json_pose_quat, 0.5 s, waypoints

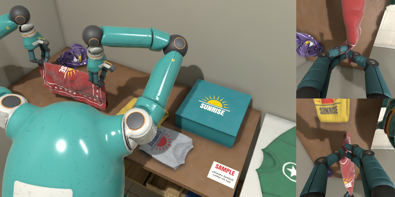R 321 -27 207, 16 6 -99, -93 34 -13, 0, tips 0 -9 146, 12 4 146, -12 3 147. L 427 270 206, 15 -6 -99, -94 31 -16, 0, tips 0 11 145, 12 -2 146, -12 -2 146. Base. Camera -488 -357 897, 73 12 -68, 16 -99 0
{"right": {"position": [0.321, -0.027, 0.207], "rotation": [0.083, -0.576, 0.813, -0.020], "gripper": 0.000, "thumb": [0.000, -0.009, 0.146], "index": [0.012, 0.004, 0.146], "middle": [-0.012, 0.003, 0.147]}, "left": {"position": [0.427, 0.270, 0.206], "rotation": [0.044, -0.585, 0.807, -0.067], "gripper": 0.000, "thumb": [0.000, 0.011, 0.145], "index": [0.012, -0.002, 0.146], "middle": [-0.012, -0.002, 0.146]}, "base": [0.000, 0.000, 0.000]}

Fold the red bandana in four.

{"right": {"position": [0.285, -0.015, 0.214], "rotation": [0.041, -0.577, 0.815, -0.002], "thumb": [0.000, 0.006, 0.139], "index": [0.012, -0.006, 0.142], "middle": [-0.012, -0.009, 0.141]}, "left": {"position": [0.391, 0.283, 0.213], "rotation": [0.018, -0.586, 0.809, -0.028], "thumb": [0.000, 0.001, 0.140], "index": [0.012, 0.005, 0.142], "middle": [-0.012, 0.008, 0.141]}}
